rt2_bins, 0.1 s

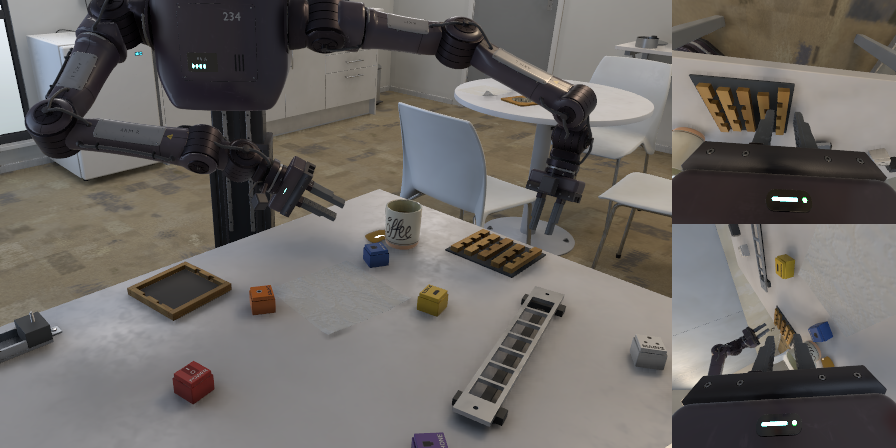R 334 252 160, 2 88 -47, -20 -46 -87, 26. L 227 718 73, 25 -24 -94, 72 70 1, 28. Base. Camera 1435 242 640, -91 1 -42, 1 100 1

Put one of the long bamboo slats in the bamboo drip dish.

0 128 128 128 128 128 128 195 128 128 128 128 128 128 191 128 128 128
